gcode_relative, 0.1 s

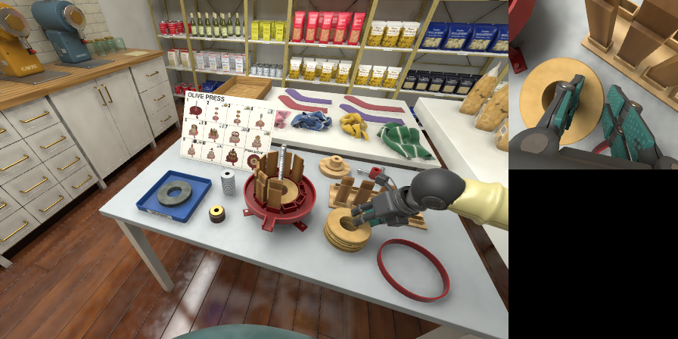R 582 -241 834, 34 26 -91, 24 -95 -18, 36. Head 11 40. Camera 134 15 1353, 75 14 -64, 19 -98 0

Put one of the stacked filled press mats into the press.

G91 G1 X0.4 Y0.4 Z6.0 A0.0 B0.0 C0.0 S26.6
